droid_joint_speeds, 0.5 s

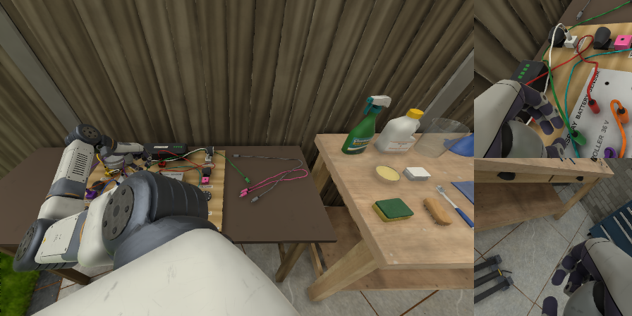R joints -46 70 68 124 79 -79 16, 392 -471 1092, 0 0 -100, 100 0 0, 6, tips 18 32 106, 18 62 108, 7 44 74, -10 40 66, -22 39 59. L joints -51 29 88 81 87 -84 -50, 36 707 909, 5 -13 -99, -94 -33 -1, 11, tips 16 -37 121, 23 -62 124, 6 -63 123, -10 -41 64, -21 -39 58. Torso joints 731. Base. Head 58 43. Camera 93 70 1448, 38 62 -69, 85 -52 0

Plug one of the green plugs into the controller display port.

[0.00, 0.00, 0.00, 0.00, 0.00, 0.00, 0.00, 0.93, 0.000, 0.000, 0.000, 0.000, 0.000, 0.000, 0.000, 0.000, 0.000, 0.000, 0.000, 0.000, 0.000, 0.000, 0.000, 0.00, -0.02, 0.00, 0.03, -0.02, 0.02, 0.00, 0.69, -0.002, 0.019, 0.006, 0.002, -0.010, 0.002, 0.000, -0.011, 0.004, 0.000, 0.000, 0.003, 0.000, 0.000, 0.002, 0.000, 0.000, 0.000, 0.000, 0.00, 0.00]
